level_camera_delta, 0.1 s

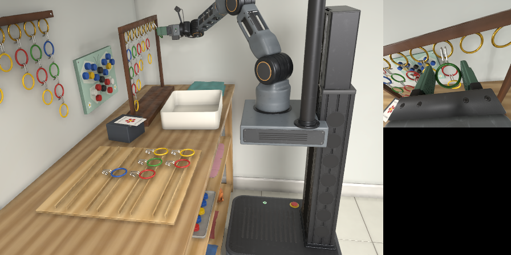R -172 204 1709, -100 1 10, 10 7 99, 54. Base. Camera 580, -3 40 91, 100 7 0

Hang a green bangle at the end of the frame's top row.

R498501543506506514496 B500500500
